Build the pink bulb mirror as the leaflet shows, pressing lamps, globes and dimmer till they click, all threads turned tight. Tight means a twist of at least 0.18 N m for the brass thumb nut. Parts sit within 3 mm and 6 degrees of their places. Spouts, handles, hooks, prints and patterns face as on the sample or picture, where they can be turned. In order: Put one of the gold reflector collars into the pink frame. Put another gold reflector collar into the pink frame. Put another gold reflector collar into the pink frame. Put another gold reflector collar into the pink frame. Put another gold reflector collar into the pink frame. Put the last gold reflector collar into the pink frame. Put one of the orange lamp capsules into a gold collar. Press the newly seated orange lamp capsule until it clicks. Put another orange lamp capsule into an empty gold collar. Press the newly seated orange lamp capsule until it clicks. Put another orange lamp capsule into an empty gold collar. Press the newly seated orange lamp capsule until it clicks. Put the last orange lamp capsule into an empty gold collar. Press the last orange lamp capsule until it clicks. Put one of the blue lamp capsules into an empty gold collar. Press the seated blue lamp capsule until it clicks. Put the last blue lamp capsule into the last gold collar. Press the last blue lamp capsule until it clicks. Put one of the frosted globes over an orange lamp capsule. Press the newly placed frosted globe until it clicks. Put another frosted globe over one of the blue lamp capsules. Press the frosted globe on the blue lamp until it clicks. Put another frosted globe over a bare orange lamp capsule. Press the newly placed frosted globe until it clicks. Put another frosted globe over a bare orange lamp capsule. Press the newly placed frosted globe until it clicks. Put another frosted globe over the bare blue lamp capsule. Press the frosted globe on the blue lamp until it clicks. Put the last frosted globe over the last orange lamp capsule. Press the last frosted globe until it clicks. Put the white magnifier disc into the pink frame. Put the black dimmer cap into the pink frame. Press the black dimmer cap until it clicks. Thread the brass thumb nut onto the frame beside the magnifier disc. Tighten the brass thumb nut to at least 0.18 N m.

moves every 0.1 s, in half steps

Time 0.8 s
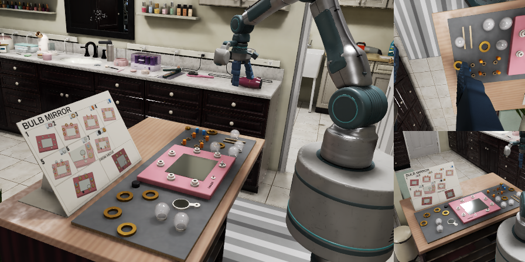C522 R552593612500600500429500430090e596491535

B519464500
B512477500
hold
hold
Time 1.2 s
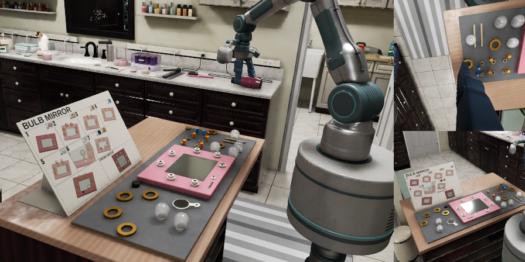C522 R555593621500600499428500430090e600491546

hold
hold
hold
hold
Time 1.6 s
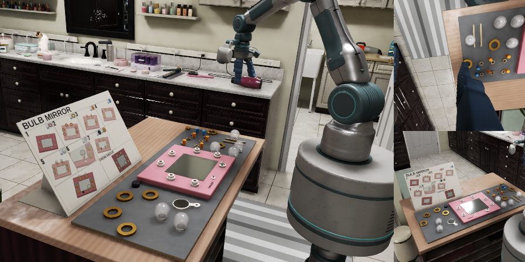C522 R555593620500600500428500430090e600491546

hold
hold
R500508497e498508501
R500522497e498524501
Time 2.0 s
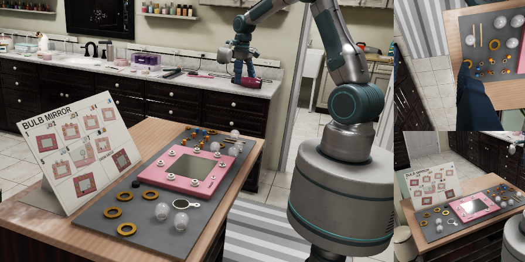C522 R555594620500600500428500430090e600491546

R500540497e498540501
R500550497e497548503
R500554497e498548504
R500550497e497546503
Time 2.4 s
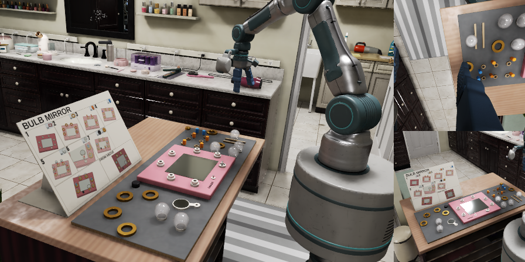C522 R555604620500600500428500430090e600500546

R502540499e500544500
R502520499e502530499
hold
hold
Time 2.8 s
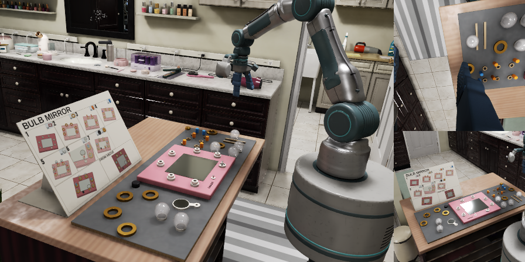C522 R555608620500600500428500430090e600506546

hold
R500504497
hold
R492508497500504500500
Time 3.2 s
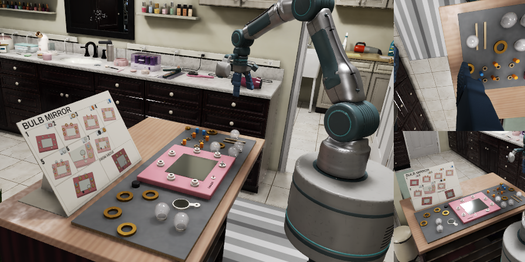C522 R555608620500600500428500430090e600506546

R482514497498512501472
R463526497497520503500
R449536499498528504500
R441548498498534504500
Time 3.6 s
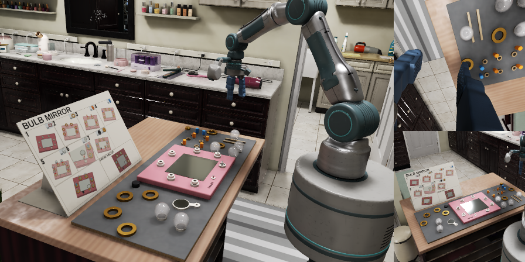C522 R546614620498600498418498443062e596509549

R436556499498536504500
R436566499500536506500
R436572499500536506500
R438578498498534507500
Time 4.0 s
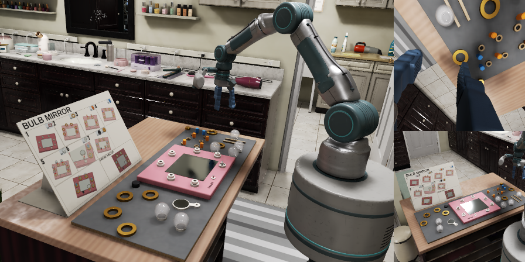C522 R533627621495600497406495466062e587518554

R439582500499534508500
R450576500501528507500
R463560500501522504500
R479536500500512503500
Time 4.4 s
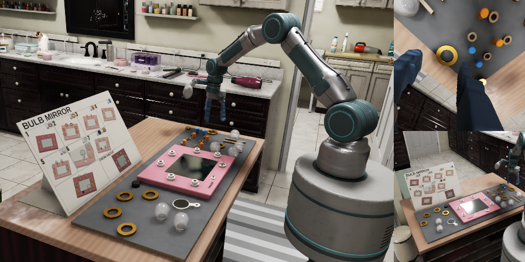C522 R523641621492600498402491485062e580527559

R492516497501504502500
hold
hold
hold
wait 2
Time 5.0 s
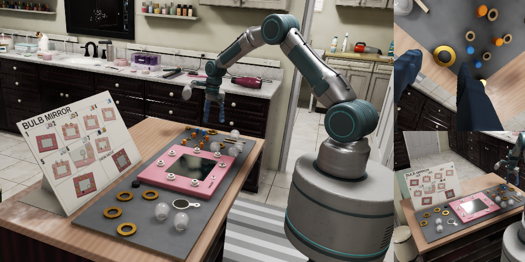C522 R523642621491600499402491485062e579528559

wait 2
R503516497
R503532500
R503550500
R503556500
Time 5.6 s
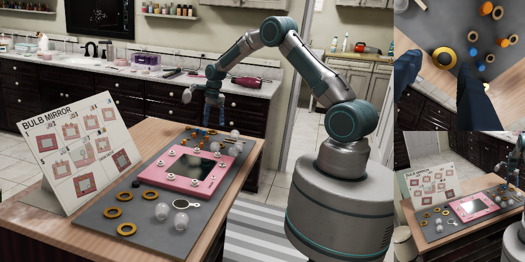C522 R523648621491600499402491485062e578531561

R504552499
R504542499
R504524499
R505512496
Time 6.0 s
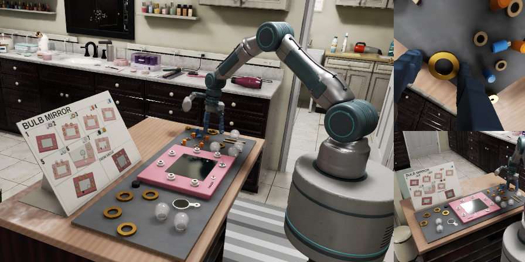C522 R524656621491600499402491485062e576535563

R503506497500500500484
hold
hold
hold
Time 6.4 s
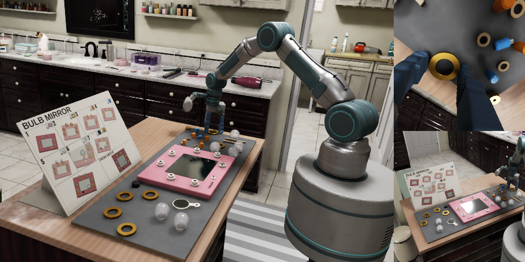C522 R525656622492600499401492485050e577535564

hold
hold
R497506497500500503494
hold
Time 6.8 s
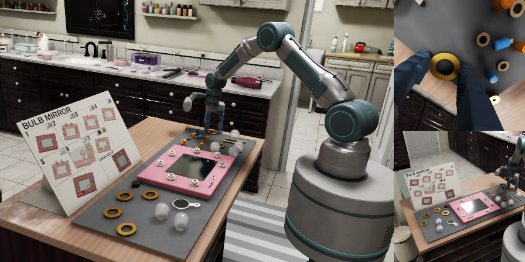C522 R524656622492600499401492485050e576535564

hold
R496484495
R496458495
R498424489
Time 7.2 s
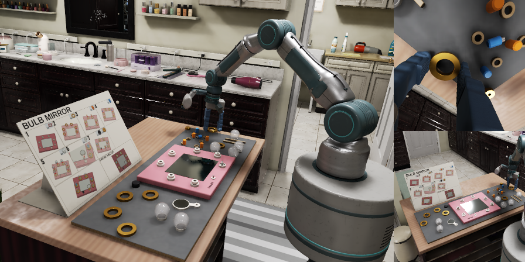C522 R524651621491600498402491485050e577533562

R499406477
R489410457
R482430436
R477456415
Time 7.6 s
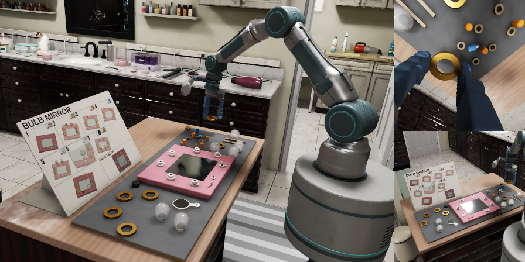C522 R521634611491600499402491485050e580521553

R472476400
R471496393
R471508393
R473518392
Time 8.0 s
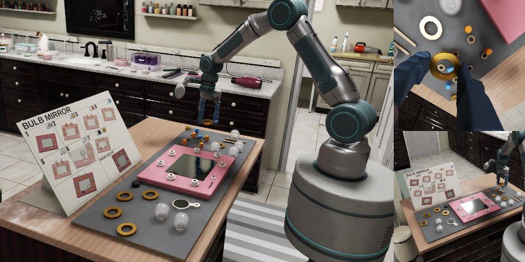C522 R515633590491600499402491485050e579514542

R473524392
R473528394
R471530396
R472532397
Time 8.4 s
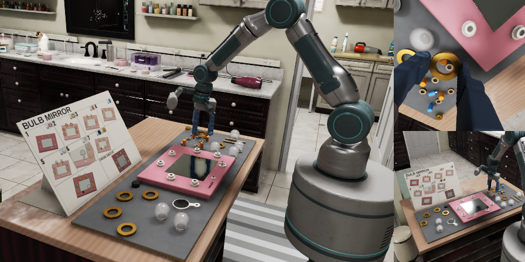C522 R509639568491600499401491485050e575512532

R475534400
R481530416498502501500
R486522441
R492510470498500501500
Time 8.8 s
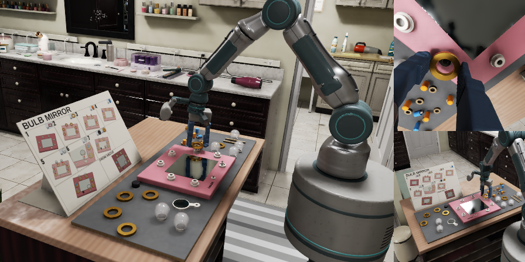C522 R505644553491600499401491486050e570512525

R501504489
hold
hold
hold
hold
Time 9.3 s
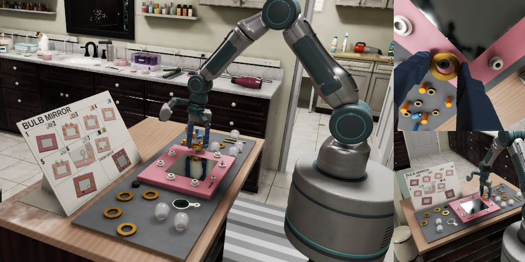C522 R505644552491600498401491486050e570512525

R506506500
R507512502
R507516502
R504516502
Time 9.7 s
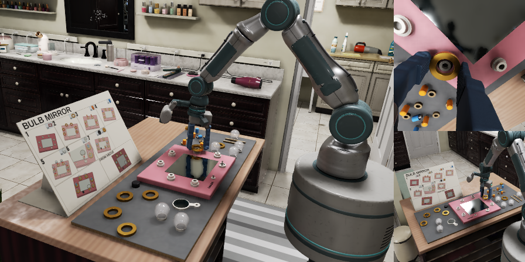C522 R505647552491600498401491486050e569513525

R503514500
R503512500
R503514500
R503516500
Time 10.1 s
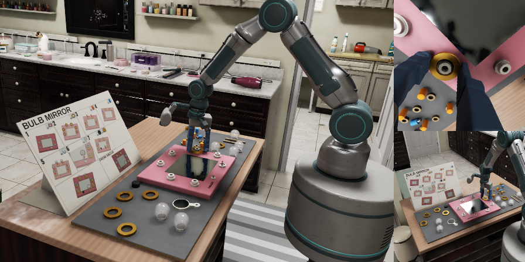C522 R505649552491600498401491486050e568515526

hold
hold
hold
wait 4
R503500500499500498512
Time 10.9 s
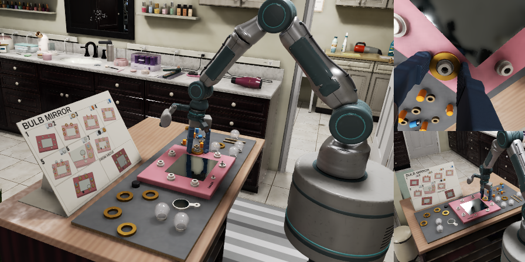C522 R505650553491600499401491486050e567515526

hold
hold
hold
hold
hold
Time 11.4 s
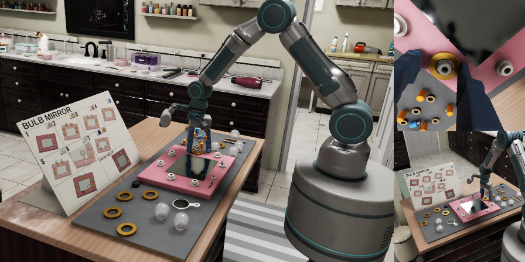C522 R505650553492600498401491486062e567515527

R500482500
R500462503
R513444515
R529444531
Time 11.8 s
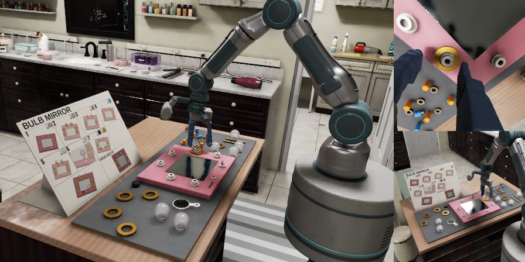C522 R507642555492600498401491486062e571512526

R544460552
R554480567501500502500
R561496574
R562504576
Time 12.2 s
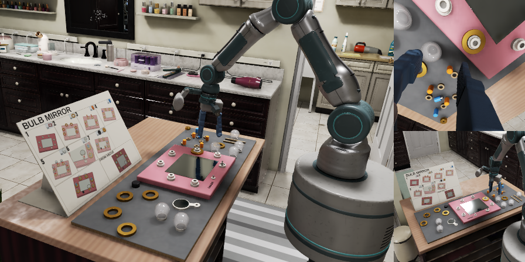C522 R517638568490600498402490486062e579508530

R563514573
R560518570
R550518558
R535514541
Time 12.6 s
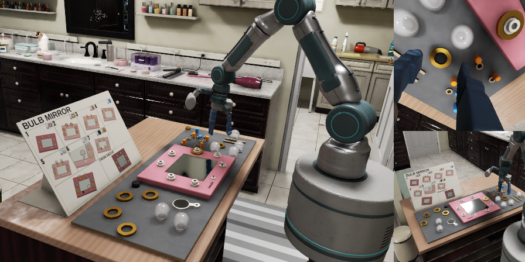C522 R528641581490600498402490486062e583509538

R518508521
hold
hold
hold
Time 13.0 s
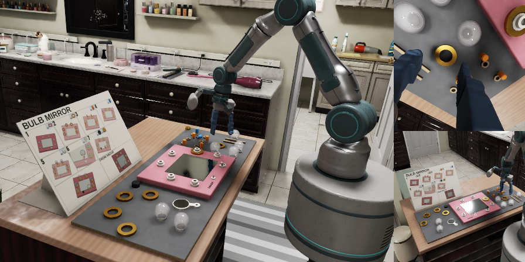C522 R530641583491600498401491486062e584510539

hold
hold
R500502497
hold
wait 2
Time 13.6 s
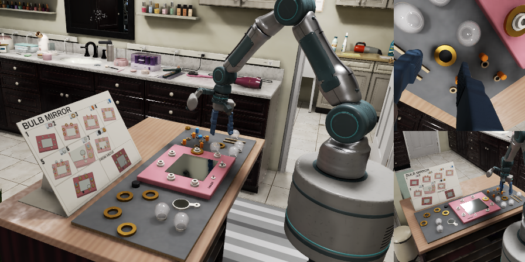C522 R529641583491600499401491486062e584510539

R502516499
R502532499
R500550497
R499558498
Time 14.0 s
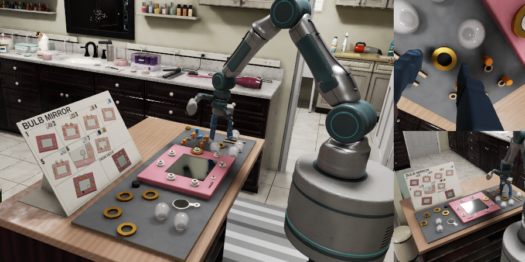C522 R529649583491600498401491486062e581512541

R502556499
R504542499
R507524499
R507512499
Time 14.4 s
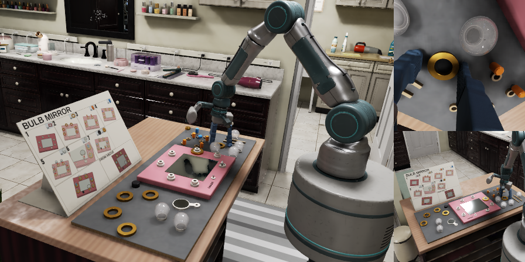C522 R530656583491600499401491486062e578517545

R504506499
hold
hold
R502504499500500500490
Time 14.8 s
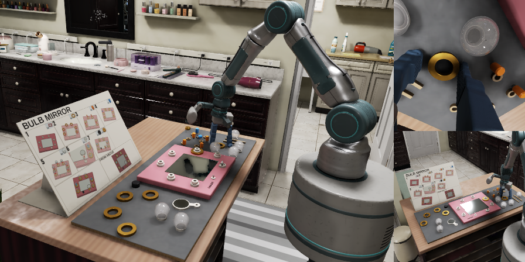C522 R530656583491600499401491486061e578517545

R502504499500500500490
R502504499500500500490
R497504497500500503494
R499504498
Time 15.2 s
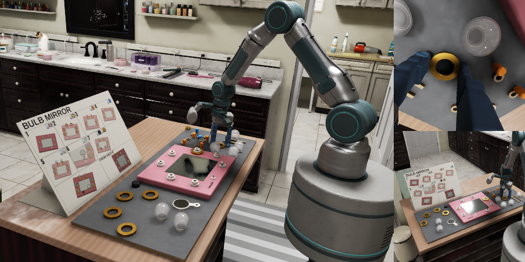C522 R531656583492600499401492486050e578517545

hold
hold
R496504498500500503494
hold
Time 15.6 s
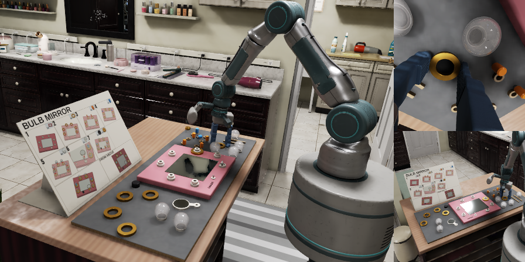C522 R531656583492600499401492486049e578517545

hold
R496484498
R497460497
R501432492
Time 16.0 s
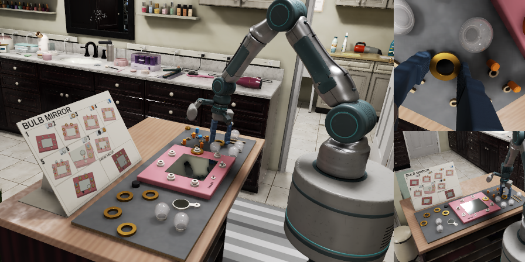C522 R530651583491600499401490486049e579515544

R501414483
R500414466
R495428449
R491454428
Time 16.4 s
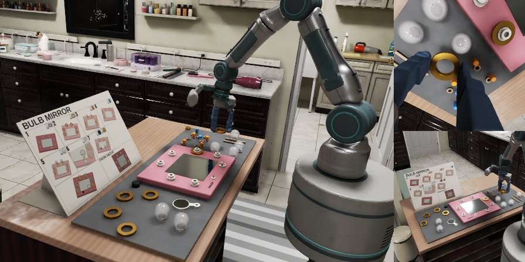C522 R529634575490600499401490486049e586505534

R491476413
R490498406
R489516404
R490538411
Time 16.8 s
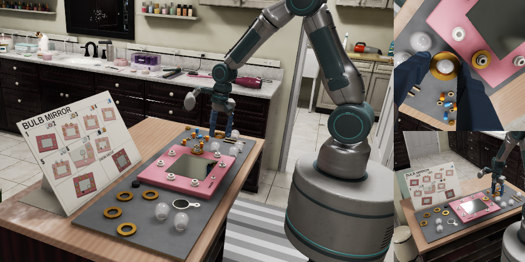C522 R527635556491600499401491486049e587501524

R492552420
R496552440
R497540460
R500522482
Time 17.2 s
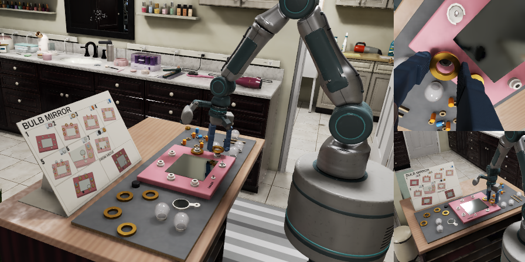C522 R525644545491600499401491486049e581504521

R502508493
hold
hold
R504508499
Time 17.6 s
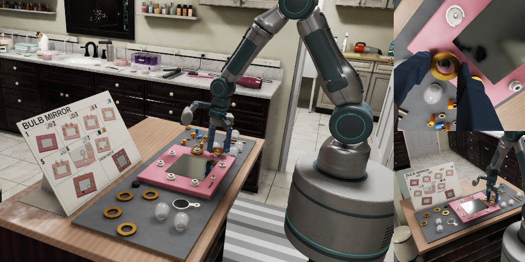C522 R525644545491600499401491486049e581504521

R506514500503500500500
R506518500
R504516499
R502514499
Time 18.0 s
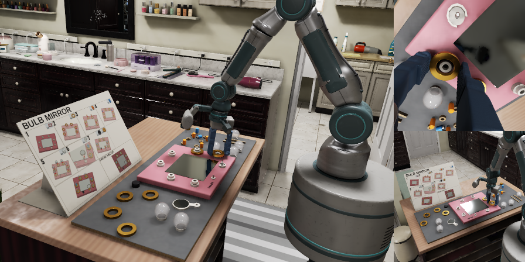C522 R526648544491600500401491486049e579505521

R502514499
R503514500
R503514500
R503510500
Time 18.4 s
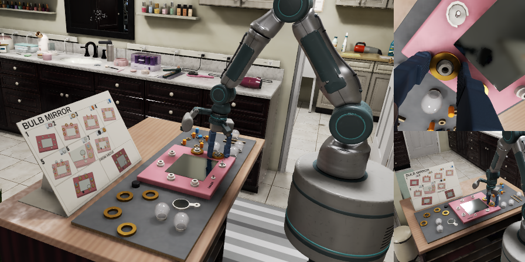C522 R526650544491600500401491486049e577507522

hold
hold
R503504500498500501513
hold
hold
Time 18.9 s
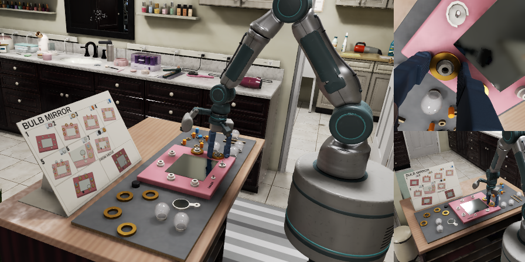C522 R526650544491600499401491486050e577507523

hold
R503502500
hold
hold
R493486492
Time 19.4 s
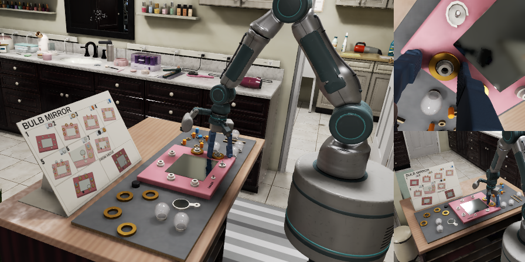C522 R526650544491600499401491486062e577507523

R482472482501498502500
R466458461
R456454443500498500500
R443462428
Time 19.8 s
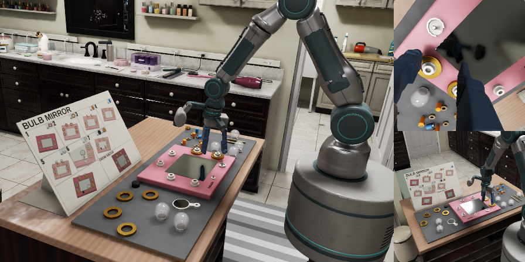C522 R518641536491600500402491485062e579504517

R432474418500496500500
R427486412
R426492411498496501500
R427500409
